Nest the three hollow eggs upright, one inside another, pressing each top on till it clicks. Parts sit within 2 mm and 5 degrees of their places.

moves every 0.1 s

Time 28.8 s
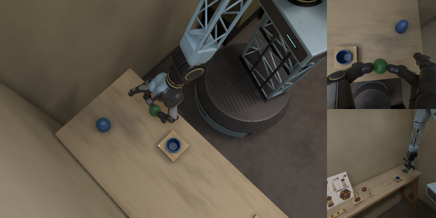C572 R497736324464591479435491576032t500468659i530594676m500524661r470594676e560567366

R537500462500490500500
R535500463500491499500e522500480
R531502467500493499500e520502481
R527504472500494500500
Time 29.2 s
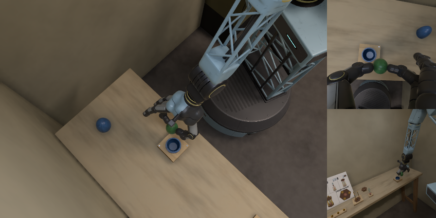C572 R512737309467591476427491568032t500468659i530594676m500524661r470594676e569567357

R520506480
R514507486499498500500
R508506492
R502504497
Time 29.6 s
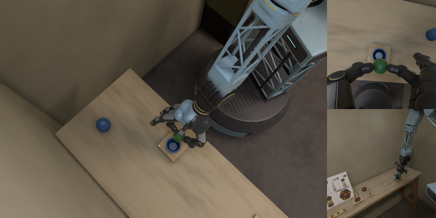C572 R517739304467591474425491566032t500468659i530594676m500524661r470594676e572569352

hold
R500501500
hold
hold
hold
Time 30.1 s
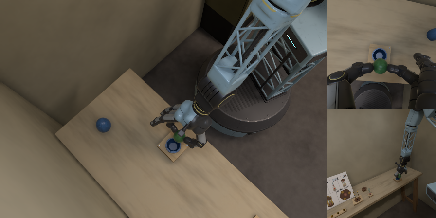C572 R517740304467591474425492565032t500468659i530594676m500524661r470594676e571570352

R497500496
R492500491
R489504487
R488508486
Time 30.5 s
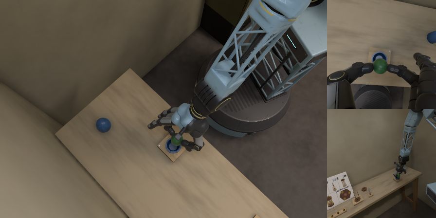C572 R514740300467591474425492566032t500468659i530594676m500524661r470594676e571571350

R492514491
R497518496500500500500
R500518500
R500513500
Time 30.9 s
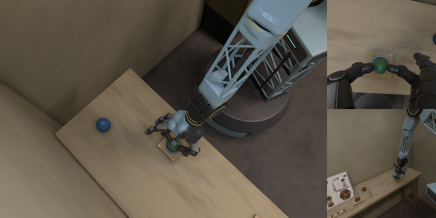C572 R512748298467591474425492566032t500468659i530594676m500524661r470594676e567577346

R500509501
R500505501
R500503500
hold
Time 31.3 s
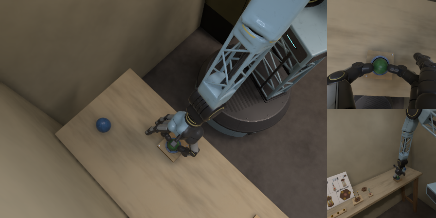C572 R512750298467591474425492566032t500468659i530594676m500524661r470594676e565579345

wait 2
Rt500503498m500495498
R500501500t500501500m500499500
Rt500499500m500501500
hold
Rt500498500m500502500
